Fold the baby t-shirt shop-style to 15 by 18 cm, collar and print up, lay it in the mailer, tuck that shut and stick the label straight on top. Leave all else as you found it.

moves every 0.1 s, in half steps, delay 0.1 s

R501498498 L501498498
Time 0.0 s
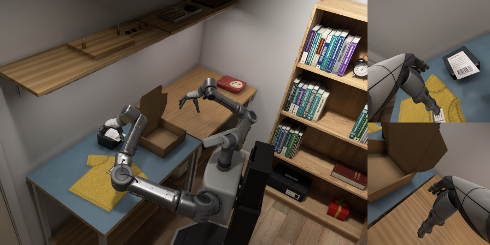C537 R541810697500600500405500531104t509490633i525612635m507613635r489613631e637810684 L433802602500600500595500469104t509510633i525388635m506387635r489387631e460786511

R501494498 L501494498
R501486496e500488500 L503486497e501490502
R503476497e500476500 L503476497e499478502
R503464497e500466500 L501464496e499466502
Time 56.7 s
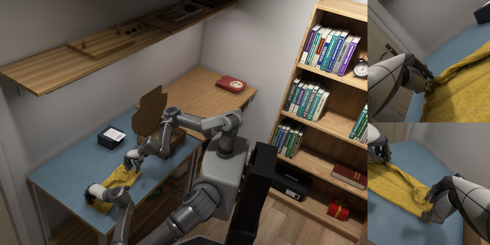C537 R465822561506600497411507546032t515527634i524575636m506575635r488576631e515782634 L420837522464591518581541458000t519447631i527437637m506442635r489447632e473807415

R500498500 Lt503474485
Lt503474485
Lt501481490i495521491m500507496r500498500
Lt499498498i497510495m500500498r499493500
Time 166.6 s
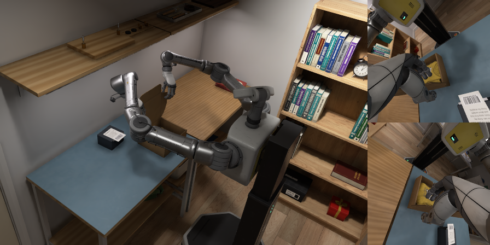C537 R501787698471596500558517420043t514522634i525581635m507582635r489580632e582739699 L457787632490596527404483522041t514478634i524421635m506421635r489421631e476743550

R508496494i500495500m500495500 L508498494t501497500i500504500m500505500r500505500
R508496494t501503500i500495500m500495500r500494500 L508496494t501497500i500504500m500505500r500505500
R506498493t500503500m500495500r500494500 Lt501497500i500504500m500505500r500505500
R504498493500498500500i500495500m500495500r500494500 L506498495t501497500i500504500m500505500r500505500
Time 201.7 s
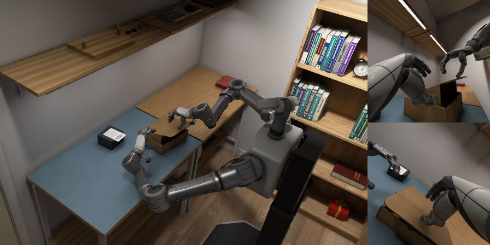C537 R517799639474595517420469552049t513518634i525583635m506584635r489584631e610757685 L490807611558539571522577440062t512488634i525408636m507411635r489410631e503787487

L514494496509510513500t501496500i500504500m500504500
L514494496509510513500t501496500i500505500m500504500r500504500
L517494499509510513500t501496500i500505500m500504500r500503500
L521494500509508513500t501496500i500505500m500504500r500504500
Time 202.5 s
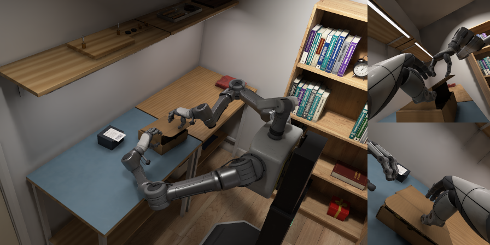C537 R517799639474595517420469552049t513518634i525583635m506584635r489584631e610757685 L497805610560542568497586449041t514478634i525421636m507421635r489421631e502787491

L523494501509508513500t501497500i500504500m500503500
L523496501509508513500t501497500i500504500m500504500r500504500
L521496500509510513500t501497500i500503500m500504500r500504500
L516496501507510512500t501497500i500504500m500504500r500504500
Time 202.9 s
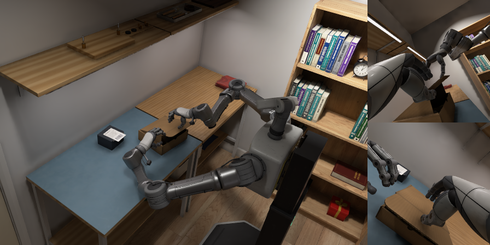C537 R517799639474595517420469552049t513518634i525583635m506584635r489584631e610757685 L501805610561543567485589456033t514475634i525426636m507426635r489425631e502787493

L514496502507508512500t501497500i500504500m500504500r500504500
L513496504507508511500t501497500r500502500
L511498505504506507500t501497501i500501500m500501500
L507498504501502502500t500499500i500501500
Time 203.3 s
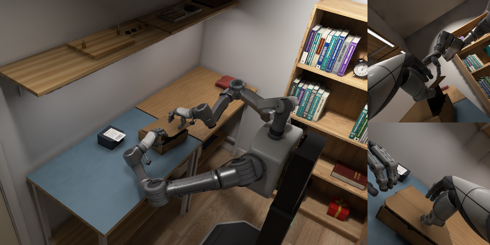C537 R517799639474595517420469552049t513518634i525583635m506584635r489584631e610757685 L503804611561545565476589461025t515471634i525430636m507430635r489429631e502786495

L505498504t500495499i500503499m500502500
L505498504t500499500i500500499m500500501
Lt500499500i500499500m500499500
Rt500500501 Lm500499500
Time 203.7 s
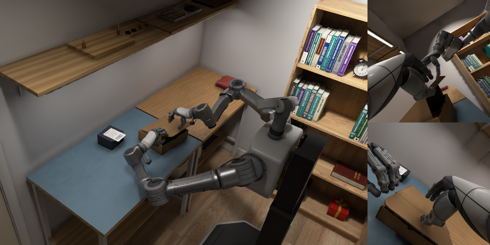C537 R517799639474595517420469552049t513518634i525583635m506584635r489584631e610757685 L504804611561545565476589461023t515469634i525430635m507429636r489429631e502787496

hold
hold
L512498510
L522498519
L526498524
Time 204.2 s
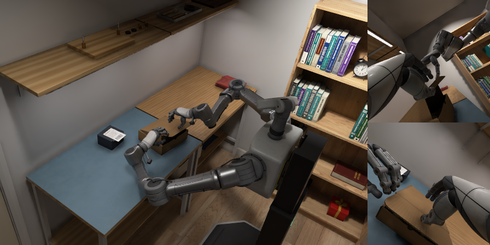C537 R517799639474595517420469552048t513519635i525583635m506584635r489584631e610757685 L505804613561545565476589461023t515469634i525430635m507429635r489429631e502787496

Rt500499499 L524498524
L521498521
L518498516501500502500
L514498510506500508500
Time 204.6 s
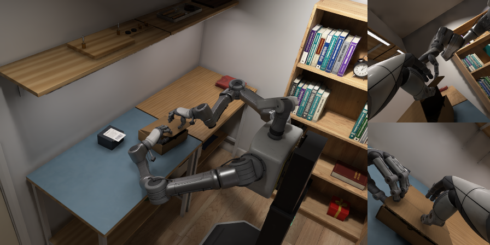C537 R517799639474595517420469552049t513518634i525583635m506584635r489584631e610757685 L509804617561545565476589461023t515469634i525430635m507429635r489429631e502788499

L511498505512500514500
L508498502515500519500
L504498499517500520500
L503496497518500522500
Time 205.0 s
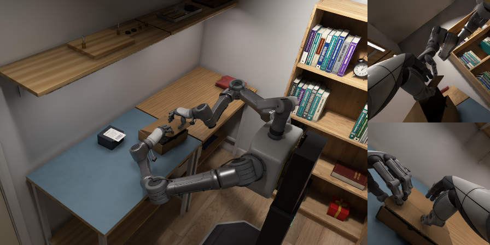C537 R517799639474595517420469552049t513518634i525583635m506584635r489584631e610757685 L511804619556546569466589469023t515469634i525430635m507429635r489429631e503789500

L505496497520500523500
L505498497520500523500
L505498497518500522500
L503498497518500522500
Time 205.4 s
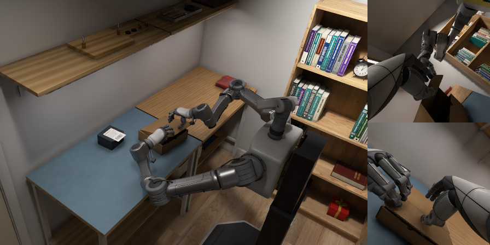C537 R517799639474595517420469552049t513518634i525583635m506584635r489584631e610757685 L511804619548544576452586481023t515469634i525430635m507429635r489429631e503791500

L505500497520502523500
L505502497520502523500
L505506497520500523500
L507508498520500523500
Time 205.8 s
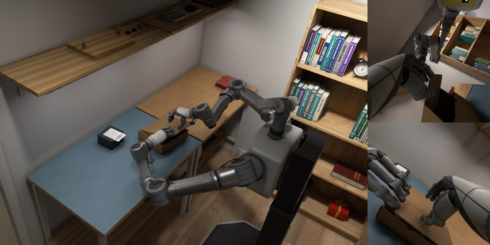C537 R517799639474595517420469552049t513518634i525583635m506584635r489584631e610757685 L511804618541540582438578494024t515469634i525429636m507429635r489429631e504792500

L507508496520500525500
L505508497520500523500
L504508499518500522500
L502506501518500522500e502500509
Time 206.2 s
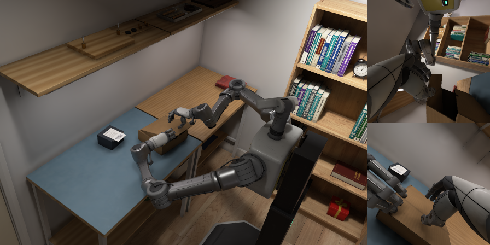C537 R517799639474595517420469552049t513518634i525583635m506584635r489584631e610757685 L511807618534533588424565505025t515470634i524428636m507429635r489429631e505795499

L502506499518500524500i501502500
L502508499518500524500
L502508501518500524500t500498500
L499506502520500523500i501502499
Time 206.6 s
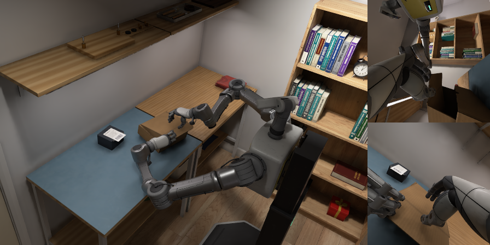C537 R517799639474595517420469552049t513518634i525583635m506584635r489584631e610757685 L511808618530526592416553513026t515471634i525429636m507429635r489429631e506796499

L500506500520500523500t500497500i501502499
L502506501518500524500
L501506502517500522500t501496500i501503500
L501504502511500514500
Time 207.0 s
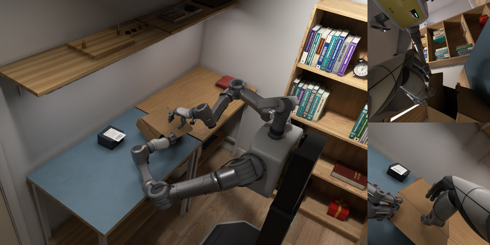C537 R517799639474595517420469552049t513518634i525583635m506584635r489584631e610757685 L511809619527518595409536519026t515471635i525429635m507429635r489429631e506797500

Lt501496499
Li500503499
hold
L502496499501498502500i499504499
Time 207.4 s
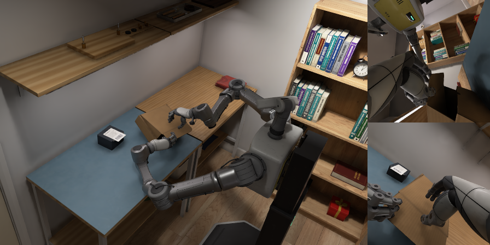C537 R517799639474595517420469552049t513518634i525583635m506584635r489584631e610757685 L511810619526516595408532520025t515470635i526429636m507429635r489429631e507798500

Lt501496499
L501498498
L500498500499500502500
hold
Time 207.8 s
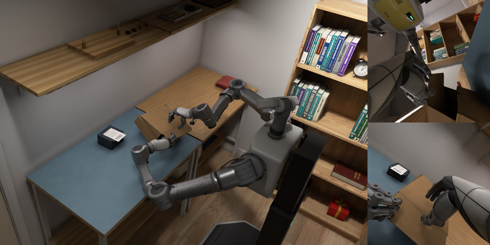C537 R517799639474595517420469552049t513518634i525583635m506584635r489584631e610757685 L510810619526516595407532520025t515470634i525429636m507429635r489429631e507798500

hold
Lt501495499i500505499
hold
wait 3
R488488505499500498500 Li500505499
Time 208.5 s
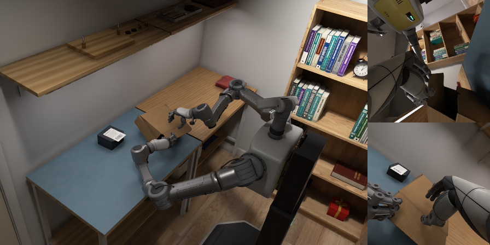C537 R517799639474595517420469552049t513518634i525583635m506584635r489584631e610757685 L510810619526516595407532520025t515470634i525429635m507429635r489429631e507798500

R474480511
R464476514497498497500 L502498499t501495498
R464478516497498495500e485476494
R461482518497498495500 Li500506499
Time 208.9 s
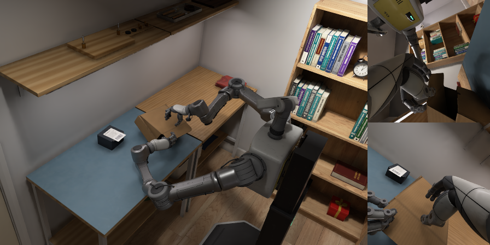C537 R510795642477596515419473552049t513518634i525583635m506584635r489584631e607753684 L510810619526516595407532520024t515470634i525429635m507429635r489429631e507798500

R459488519499498498500 Lt501494499
R454492522497496497500
R449496524495496494500
R442496527495496494500e472490483
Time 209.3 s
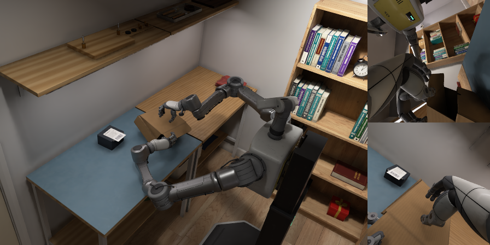C537 R502794646480597512417476551049t513518634i525583635m506584635r489584631e605752682 L510810619526516595407532520024t515470634i525429636m507429635r489429631e507798500

R436496527497496495500
R433496530497496495500
R433498530495496494500
R435496529495496494500 Lt501494499i500505498
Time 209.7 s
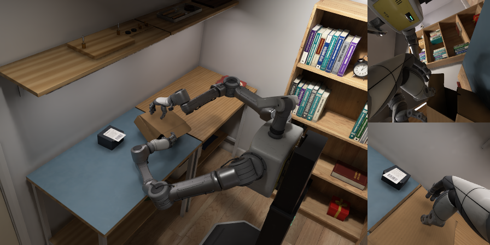C537 R488794652485599509414483549049t513518634i525583635m506584635r489584631e598750678 L510810619526516595407532520024t515470634i525429636m507429635r489429631e507797500

R442496527497496495500
R451496525497496495500
R460496524497498495500 Lt501494499
R469502520499498498500
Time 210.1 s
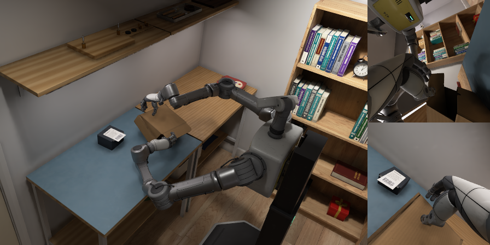C537 R475793657491599505412489547049t513518634i525583635m506584635r489584631e590749670 L510810619526516595407532520024t515469634i525429635m507429635r489429631e507797500

R476508516499498498500 Li499506499
R483512516e481504480
R485516514500498500500
R490520512499498498500
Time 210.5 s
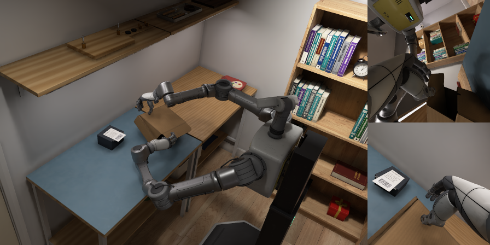C537 R470796660493600504412492546049t513518634i525583635m506584635r489584631e585749665 L510810619526516595407532520024t515469634i525429635m507429635r489429631e507797500

R495522511
R500516506
R503512503
R502510499
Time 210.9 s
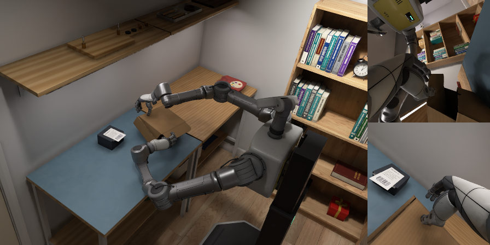C537 R468800662494600503411493545049t513518634i525583635m506584635r489584631e583751663 L510810619526516595407532520024t515469634i524429636m507429635r489429631e507798500

R501512498
R501516498t500500501 Li501507498
R500518500
R502522501
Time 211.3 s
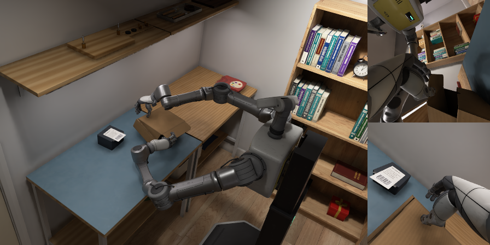C537 R467804662494600503411493545049t513518634i525583635m506584635r489584631e583753663 L510810619526516595407532519024t515470634i525429636m507429635r489429631e507798500

R502524499 Lt501493499
R503526497
R501526496 Li501508498
R502528494
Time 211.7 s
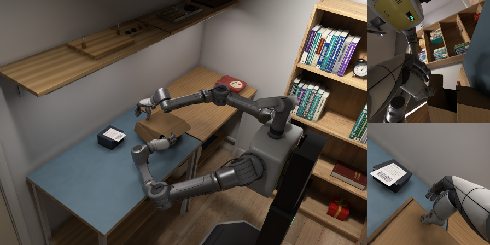C537 R467808662494600503411493545049t513518635i525583635m506584635r489584631e582756662 L510810619525516595407532519024t515470634i525429636m507429635r489429631e507798500

R504526495t500501499
R504524495 Li500508498
R506524495
R506522495e498514493
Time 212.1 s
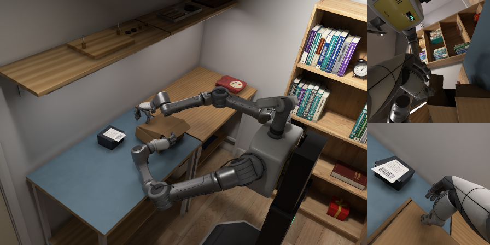C537 R467815660494600503411493545048t513519634i525583635m506584635r489584631e582760661 L510810619526516595407532519024t515469635i525429636m507429635r489429631e507798500

R506520495e495506494
R504514495e496508493
R506510495
R506508495 Li499509498
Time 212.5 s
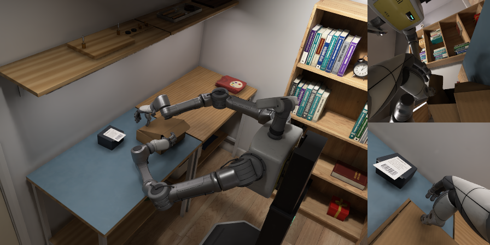C537 R467818659494600503411493545048t513519634i525583635m506584635r489584631e582761661 L510810619525516595407532519024t515469635i525429636m507429635r489429631e507798500

Rt500500501 Lt501493498
R504504499t500499501
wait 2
Rt500497500
L502500501501500504500
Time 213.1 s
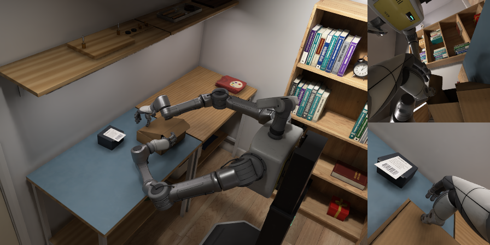C537 R468819659494600503411493545047t514520634i525583635m506584635r489584631e582762661 L510810619526516595407532520024t515470634i524429636m507429635r489429631e507798500

L501502502505500510500i500508497
Rt499496501 L501504502511500518500
L501506502515500521500
L501504502515500521500
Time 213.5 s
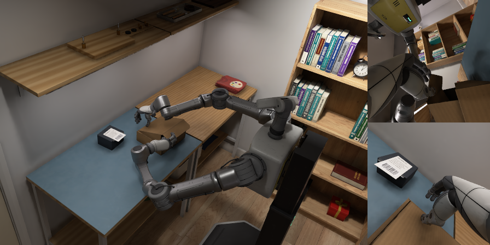C537 R468819659494600503411493545047t514520634i525583635m506584635r489584631e582762661 L510810619525513596406526521024t515469634i524429635m507429635r489429631e507799500

L499504502515500521500i500509498
Rt499495500 L499504504515500521500
L499504504514500523500
L499504504514500523500i501510497
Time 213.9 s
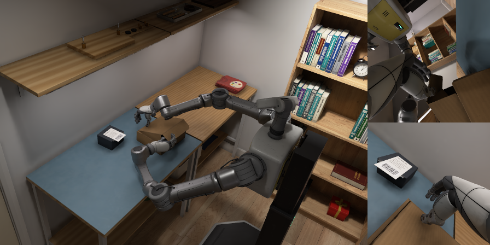C537 R468818659494600503411494545047t513520634i525583635m506584635r489584631e582762661 L510812619523505597403509523024t515469634i525429635m507429635r489429631e508800500

Rt499495500 L499504504515500521500
L499504504513500520500
Rt499494501 L499504502512500522500t501493499
L499502502514500523500
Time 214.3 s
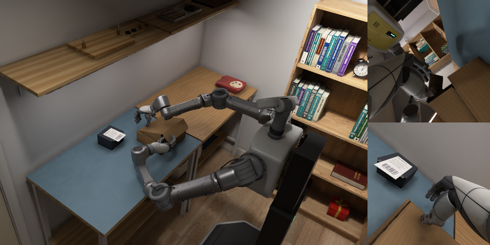C537 R468819659494600503411494545048t513519634i525583635m506584635r489584631e582762661 L509813620523498597403493523024t515469634i526429635m507429635r489429631e508801501

L499502504515500521500i499509498
R504506501 L497502503513500520500
L497502503508498515500
Lt501494499i499510497
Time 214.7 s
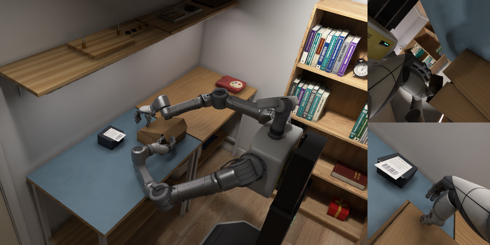C537 R468818659494600503411494545049t513518634i525583635m506584635r489584631e582761661 L508814621524492597405480522023t515469634i526429636m507429635r489429631e509801501

L502498501
hold
L502498499499498502500t501496499i499509497m500499500r500499500
Rt499497500 L503498497502486499500t501497499i499507498
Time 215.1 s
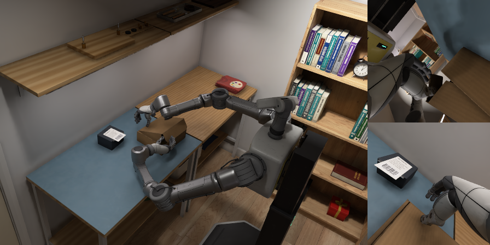C537 R468818659494600503411494545050t513518634i525583635m506584635r489584631e582761661 L508814621523492597405477521023t515469634i525430635m507429635r489429631e509802501

L504498495503474497500t501496499i499508498
L502500492504470495500t500498499i499505498m500498500r500498500
L502498492506472495500t501496499m500499500r500499500
L502500494505474497500t500499499i500502499m500497500r500497500
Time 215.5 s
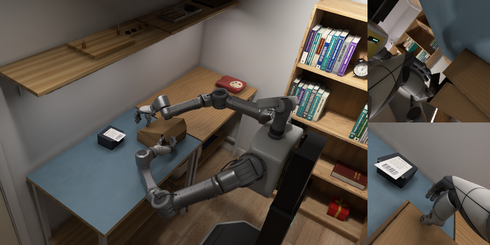C537 R468818659494600503411494545049t513518634i525583635m506584635r489584631e582762661 L508814620507489599402480505026t515471634i524430635m507428635r489427631e512806494

L502500494503478497500t501497499i500504499m500499500r500499500
Rt500498500 L502500494503480497500t500501499i500501499m500496500r500496500
L501500496501482496500t500499499i500503499m500499500r500499500
L501500496501482498500t500502499i501500499m500496500r500497500
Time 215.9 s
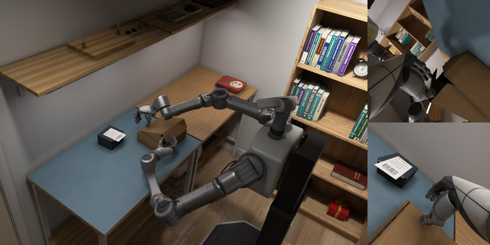C537 R468818659494600503411494545049t513518634i525583635m506584635r489584631e582762661 L507814619491487599402484489032t515473634i524426635m507424636r489424631e517811487

L501500496501484498500t500501499m500499500r500499500
L501500498501486498500t499505500i501498500m500496500r500496500
L499500498501488496500t499504501m500499500r500498500
L499498498501488496500t499506501i500497500m500496500r500496500
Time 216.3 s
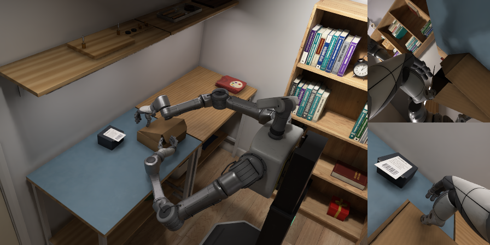C537 R468819659494600503411494545049t513518634i525583635m506584635r489584631e582762661 L506814618480487597403486479039t514476634i525421635m507421636r489421632e520814483

Rt500498500 L500500500501490498500i500498500
L502498501500494500500i500499499
L501500502
hold
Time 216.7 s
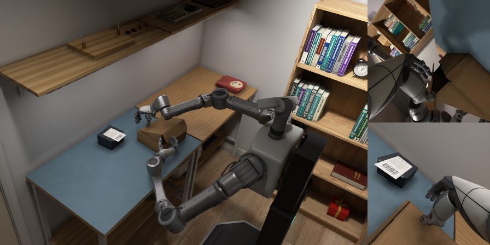C537 R468819659494600503411493545049t513518634i525583635m506584635r489584631e582762661 L506814618476487596404487474046t514480634i525418634m507418636r489418632e521815482

Rt500499500
Li500501501
L499500504497500503500
Rt500499501 L498502508494500507500
L495502509493498508500
L495500509493498510500
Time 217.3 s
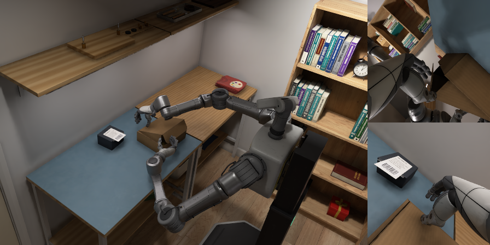C537 R468819659494600503411493545048t513519634i525583635m506584635r489584631e582762661 L506814618476489597405484475046t514480634i525417635m507418636r489418632e519813482

L493500508493500510500i501503500
L493500508491500508500i501504500
Rt499496500 L495500509491500508500
L495500509493500510500i500505500
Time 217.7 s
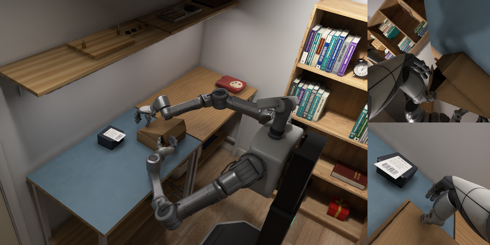C537 R468819659494600503411493545047t514520634i525583635m506584635r489584631e582762661 L504815620476493597406477475047t514480634i525416636m507418636r489418632e516809483

L493500508493498510500i500505500
Rt499496500 L493500508491498508500i500505500
Rt499495501 L493498508491500508500i500506499
L493498508493500510500
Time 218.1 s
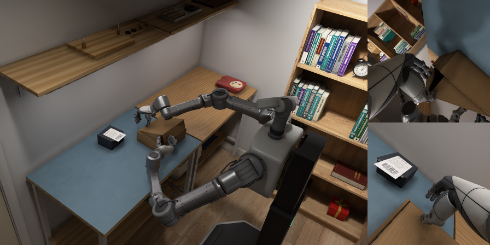C537 R468819659494600503411493545047t514520634i525583635m506584635r489584631e582762661 L503815621476496597407471476046t514480634i525417636m507418636r489418632e513805484

L493498508493498510500
Rt499494500 L493498508493498508500
Rt499493500 Li500505499
L499498504497500503500
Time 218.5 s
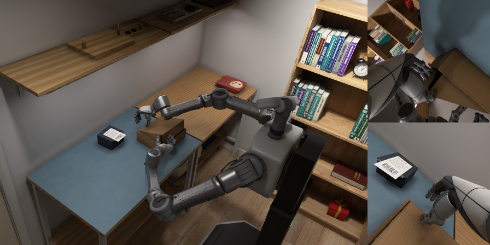C537 R468819659494600503411493545047t514520634i525583635m506584635r489584631e582762661 L502815622476499597409464478046t513480634i525418636m507418636r489418632e510800485

hold
Rt499492500 Lt500499500
hold
L499502502502500501500i500505500
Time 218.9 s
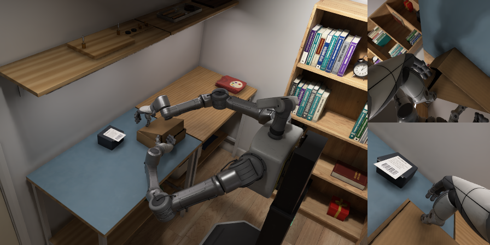C537 R468819659494600503411493545047t514520634i525583635m506584635r489584631e582762661 L502815622476500597410463478046t513481634i525418635m507418636r489418632e509799485

L499506502
Rt499492501 L501508502502500501500
Rt499491501 L501510502504500501500
L502510501504500501500
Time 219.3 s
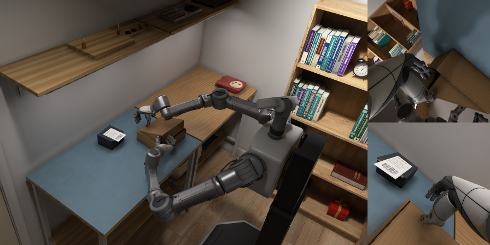C537 R468819659494600503411493545048t513519634i525583635m506584635r489584631e582762661 L502816622476499597410464478045t513481634i525419636m507418636r489418632e510801485

L502510501504500499500t500498500
L499508502504498499500i500503499
L499508502504498501500
L501506502
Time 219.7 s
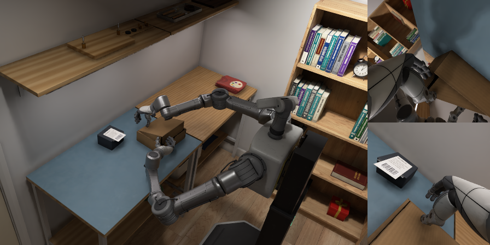C537 R468819659494600503411493545049t513518634i525583635m506584635r489584631e582762661 L502818622476496597409465476045t514480634i525420635m507418636r489418632e513805485

L501504502502500501500i501502500
hold
hold
Rt499493500 L501500502i500502500
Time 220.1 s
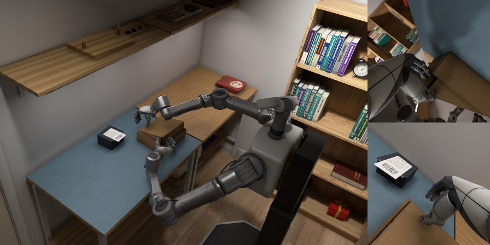C537 R468819659494600503411493545049t513518634i525583635m506584635r489584631e582762661 L502819622476495597409465476044t514479634i525419635m507418636r489418632e514807485

hold
Lt500500499i500501500
L502498499
Rt499494500 L505498497
L506500495t500501501
Rt499495500 L506500495t500501501i500501500
